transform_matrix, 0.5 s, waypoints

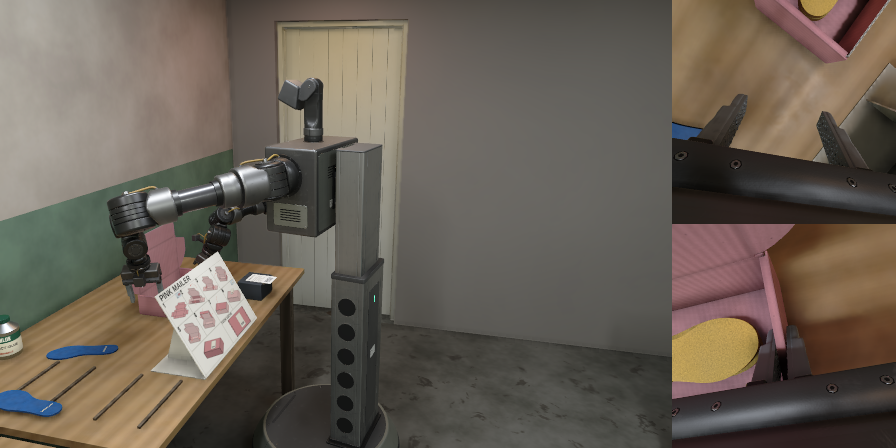R 573 -14 45, 50 8 -86, 16 -99 0, 8. L 483 349 122, 11 -25 -96, -86 -51 3, 78. Base. Camera -652 1495 816, 37 -89 -28, -92 -39 1
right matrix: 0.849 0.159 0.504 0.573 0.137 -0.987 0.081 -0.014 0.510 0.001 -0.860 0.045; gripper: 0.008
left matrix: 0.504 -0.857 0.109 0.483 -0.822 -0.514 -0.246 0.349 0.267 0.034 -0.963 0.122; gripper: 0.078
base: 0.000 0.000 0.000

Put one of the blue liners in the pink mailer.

right matrix: 0.851 0.174 0.496 0.573 0.152 -0.985 0.085 -0.015 0.503 0.003 -0.864 0.044; gripper: 0.000
left matrix: 0.747 -0.651 0.135 0.483 -0.627 -0.757 -0.185 0.414 0.222 0.053 -0.974 0.119
